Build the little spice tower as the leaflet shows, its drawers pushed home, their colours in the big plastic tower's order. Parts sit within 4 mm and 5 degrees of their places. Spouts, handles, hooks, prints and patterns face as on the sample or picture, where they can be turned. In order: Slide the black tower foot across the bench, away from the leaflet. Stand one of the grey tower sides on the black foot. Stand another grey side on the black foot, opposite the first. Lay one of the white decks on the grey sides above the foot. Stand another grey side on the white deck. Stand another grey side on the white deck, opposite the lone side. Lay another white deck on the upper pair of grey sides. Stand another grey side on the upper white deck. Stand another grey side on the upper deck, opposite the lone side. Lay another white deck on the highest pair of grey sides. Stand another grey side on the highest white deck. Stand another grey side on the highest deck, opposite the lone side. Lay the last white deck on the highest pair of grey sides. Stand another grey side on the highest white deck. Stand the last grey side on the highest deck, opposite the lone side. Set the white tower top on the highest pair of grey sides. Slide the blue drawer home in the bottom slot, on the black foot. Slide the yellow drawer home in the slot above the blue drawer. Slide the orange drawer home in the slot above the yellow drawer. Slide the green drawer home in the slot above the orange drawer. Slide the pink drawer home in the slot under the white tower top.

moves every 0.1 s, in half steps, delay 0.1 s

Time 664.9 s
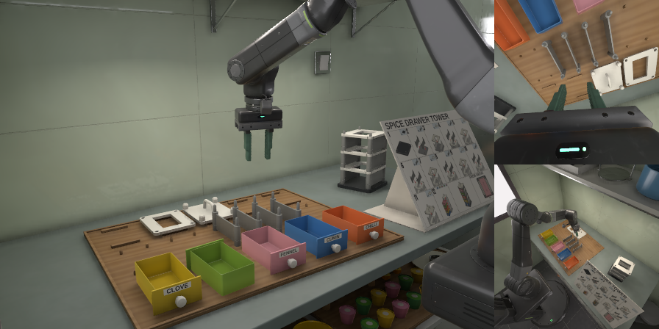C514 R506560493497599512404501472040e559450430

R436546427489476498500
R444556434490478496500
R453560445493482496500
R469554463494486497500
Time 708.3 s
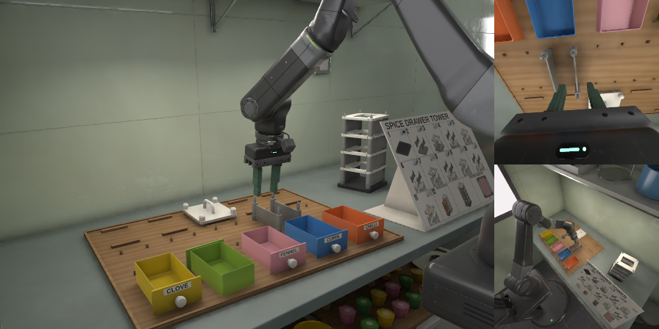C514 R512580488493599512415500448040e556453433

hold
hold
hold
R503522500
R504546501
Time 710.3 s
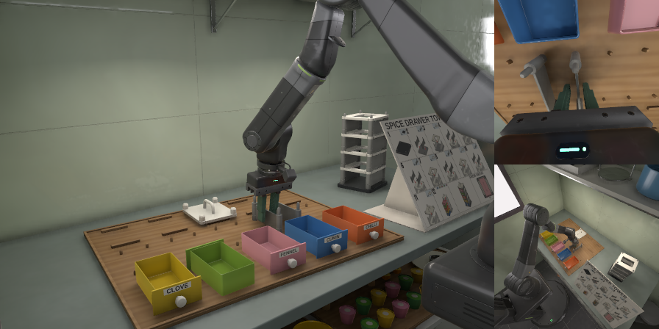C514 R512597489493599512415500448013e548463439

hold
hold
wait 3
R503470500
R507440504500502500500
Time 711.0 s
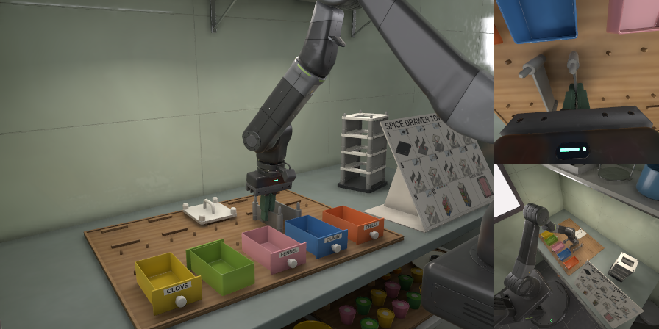C514 R512597489492599511415500448003e548463439

R522416515500506500500
R538410530500510500500
R553414543500516500500
R561424551500520500500
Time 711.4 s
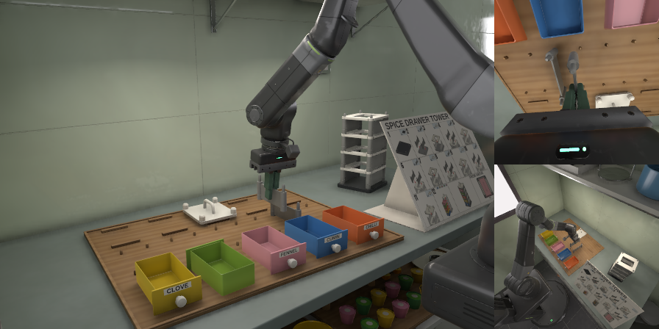C514 R516581492493599512413499452003e557454436

R567432557500524500500
R570436560501526499500
R572442561501528499500
R573444562500530500500
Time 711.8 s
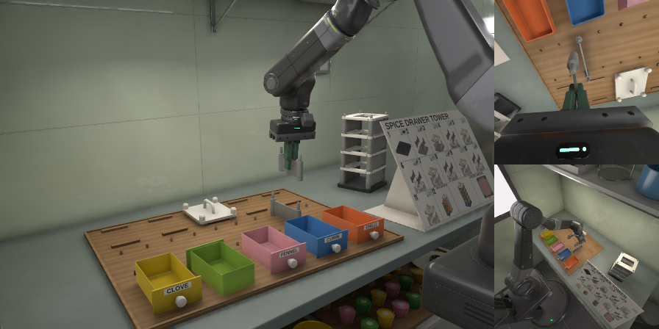C514 R531566505495599513405499468003e569447437

R576446562500532500500
R576446559501532499500
R576448559501532499500
R575448561500532500500
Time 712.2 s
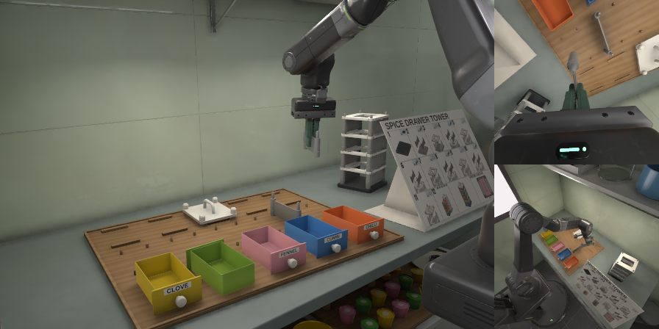C514 R547554519498599514400499491003e579445439

R575448561500532500500
R575446561501532499500
R576444559501532499500
R574444558500532500500
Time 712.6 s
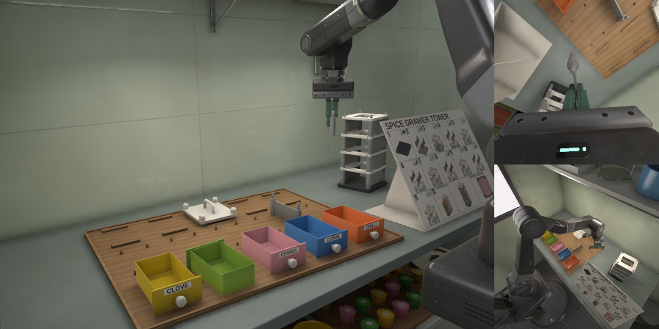C514 R564542533502599514401500516003e586445444

R574444558500532500500
R576446556500532500500
R577452558501530499500
R579458562501528499500
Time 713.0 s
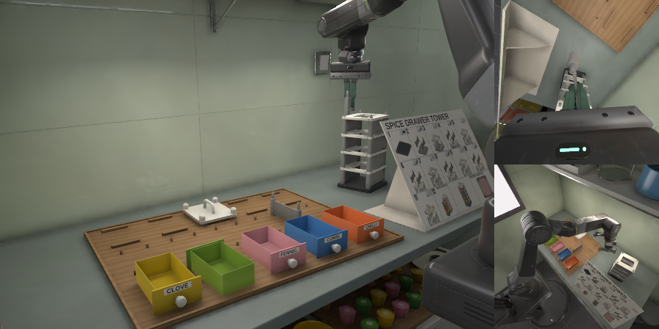C514 R581530546505599512408499540003e592447450

R580470563500528500500
R582482565500526500500
R577502563501522499500
R570518557501520499500
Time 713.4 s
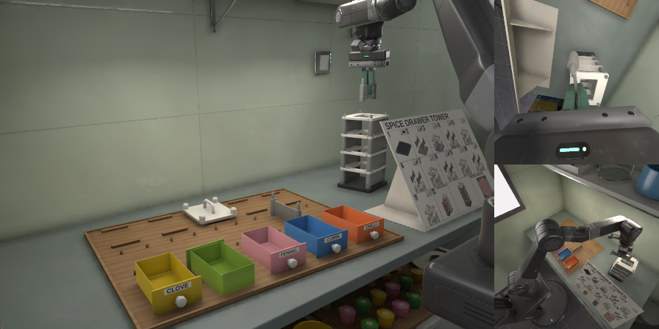C514 R599523561507599511419500558003e598455462

R548530536500516500500
R523532516500510500500
R506518503
R500504497
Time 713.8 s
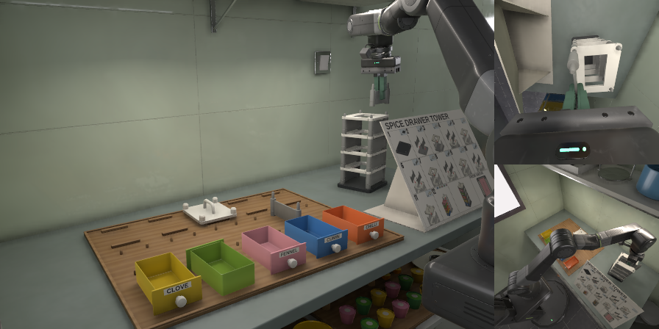C514 R610530570509599509427500568003e601464472

hold
hold
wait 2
R497498494
hold
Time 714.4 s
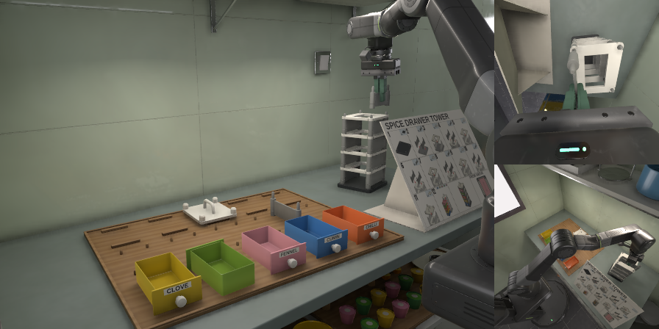C514 R610530570509599510427500568003e601464472

hold
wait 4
R500510497
R501524499
R501526499
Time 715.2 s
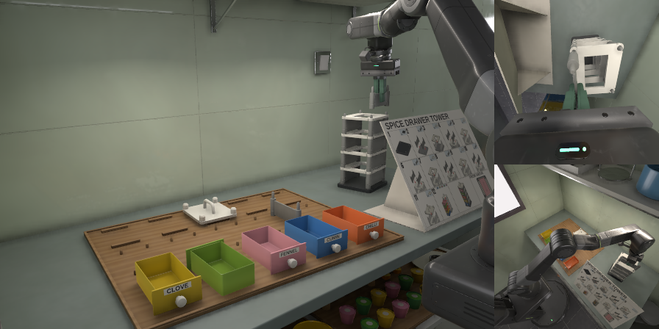C514 R609531570509599510427500568003e601464472

R501518496
R500516494
R498516496
R500520497500502500500
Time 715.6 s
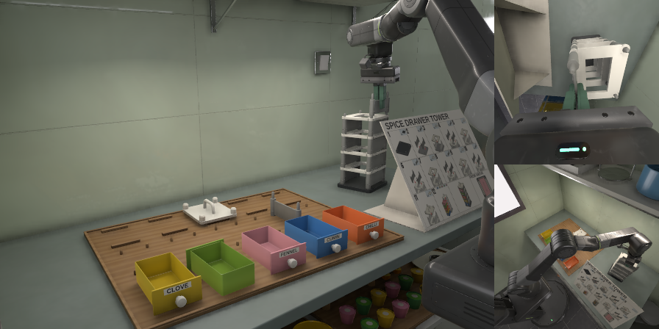C514 R610536570509599510427500568003e601464472

R500522497
R500518497
hold
R500508497
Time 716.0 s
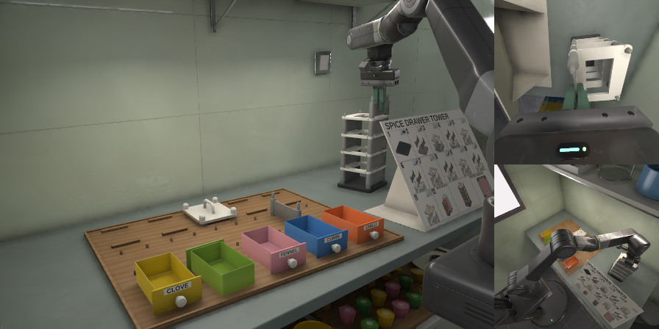C514 R610538570509599511427500569003e601465472

R500502497
hold
hold
R500500497500500500537
hold
R500498497
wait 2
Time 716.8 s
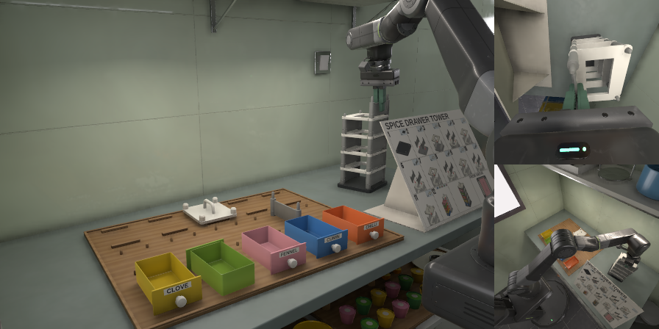C514 R610538570510599510427500569003e601465472

hold
hold
hold
hold
R500470497
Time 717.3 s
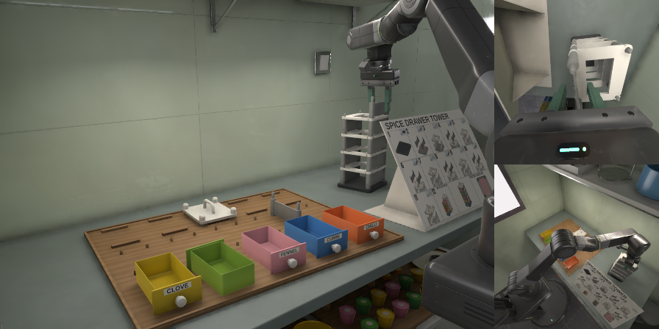C514 R610538570510599510427500569040e601465472

R500442497
R500432497
R497440494
R487462482
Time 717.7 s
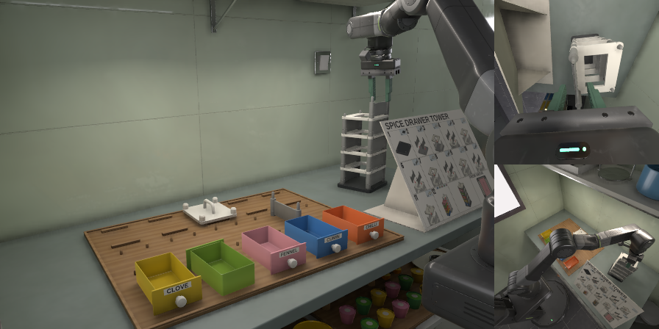C514 R610528570509599510427500569040e601464471

R470482464500498500500
R448492444500494500500
R431494428500490500500
R425496419500486500500
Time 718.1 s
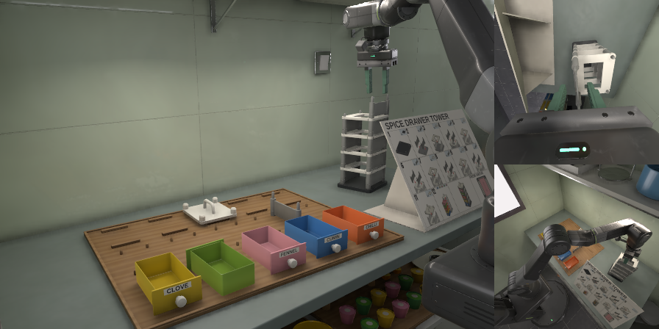C514 R603523563509599511426500567040e599457464

R425498419500482500500
R426500421500480500500
R425502422500480500500
R423504421500480500500
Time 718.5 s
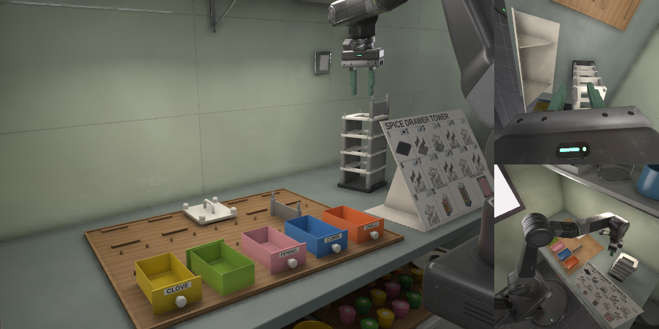C514 R587523546508599512418500557040e594446449

R423504421500478500500
R423506421500476500500
R423508424500476500500
R422510425500476500500
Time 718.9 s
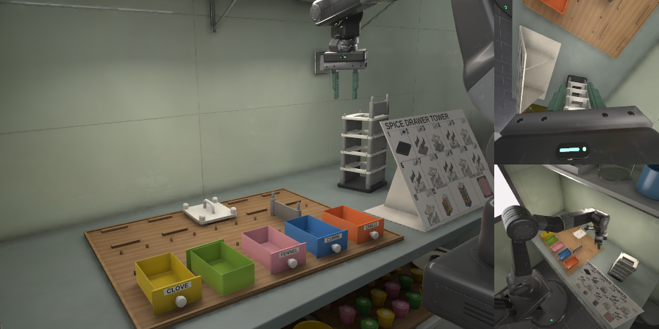C514 R569525529507599514409500542040e590439436

R422514425499476501500
R423516424499476501500
R424518427501474501500
R424520427501474501500
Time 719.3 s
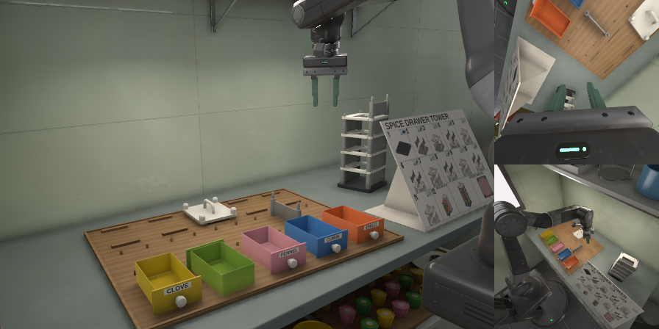C514 R552528512504599515403500524040e587436426

R424522427500474500500
R424526429500474500500
R424530432500474500500
R422534434499474501500
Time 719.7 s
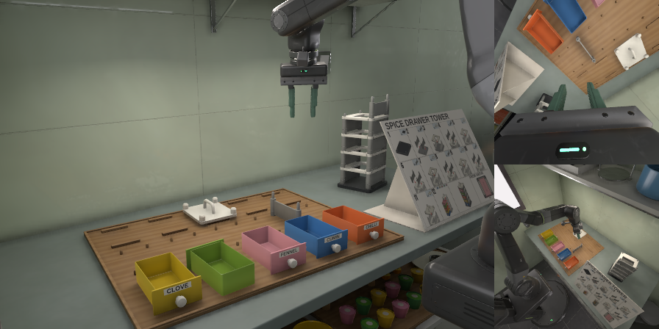C514 R534533497501599516400500504040e582435420

R422538437500474503500
R423542439501476501500
R423546442500476500500
R424554446499476501500
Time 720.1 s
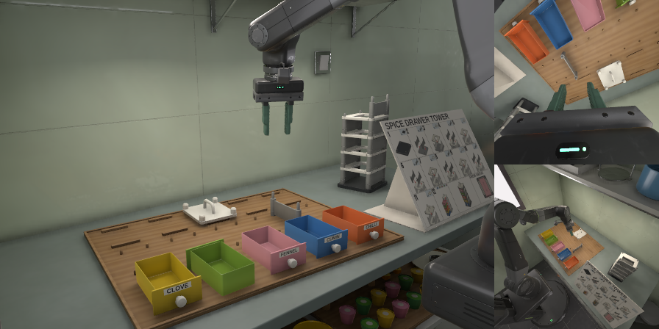C514 R517542483498599517401500485040e574437416

R426558453500476503500
R428562458501478501500
R426564462500478500500
R424564465499480501500
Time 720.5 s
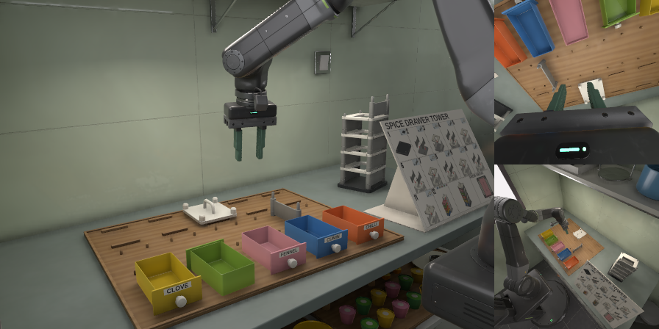C514 R499555472495599516406500467040e561443416

R421560465500482503500
R419546464501482501500
R422530463501484501500
R439516468499488501500
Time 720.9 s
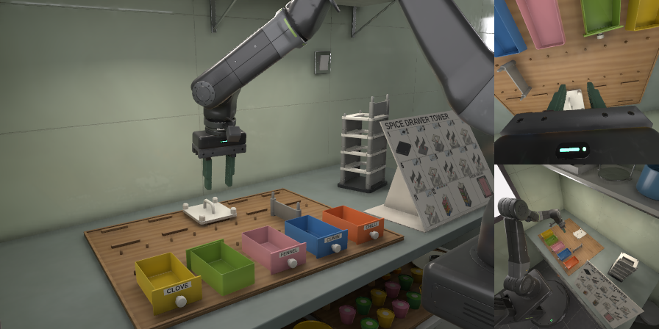C514 R481568464492599515411500454040e547453415

R459508476499492501500
R481502488
hold
hold
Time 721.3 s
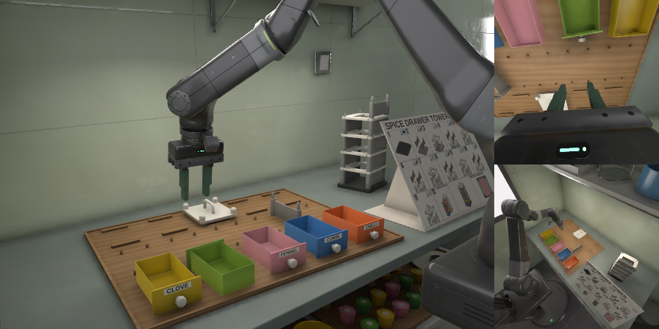C514 R471571459491599515415500448040e541458413

hold
hold
R504498501
R506498503
R506498503
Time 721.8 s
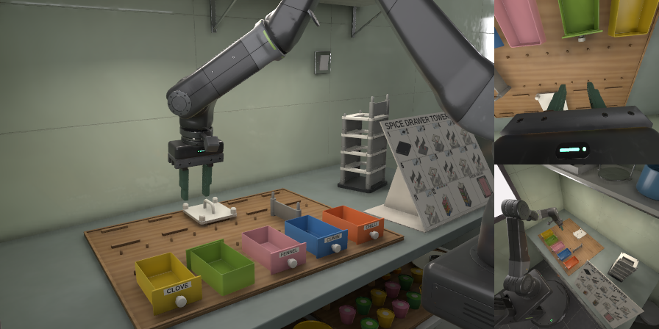C514 R471571459491599515415500448040e541458414

hold
hold
hold
B500496500
B500486500
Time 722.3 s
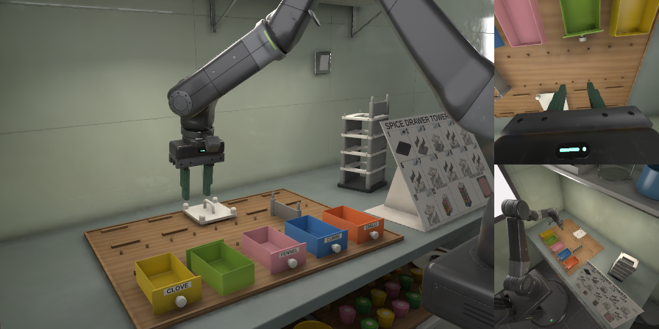C514 R471571459491599515415500448040e541458414

B499473501
B499461501
B499451501
B499444501
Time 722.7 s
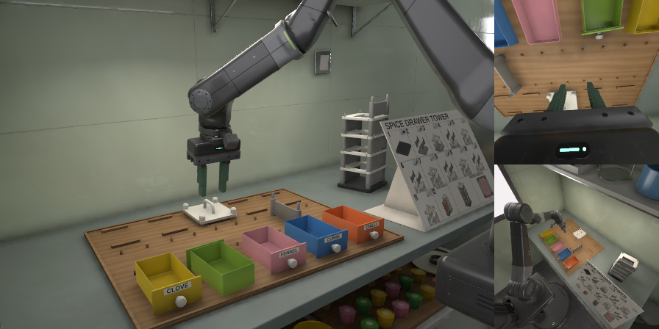C514 R482571467491599515415500448040e550458420

B499440501
B499438501
B499439501
B499443501
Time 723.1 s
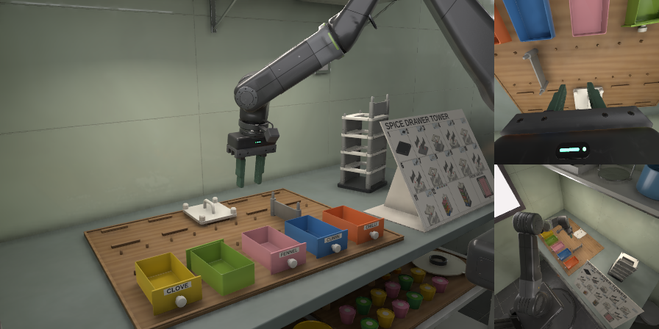C514 R504571482491599514415500448040e571458435

B499449501
B499457501
B499467501
B500478501
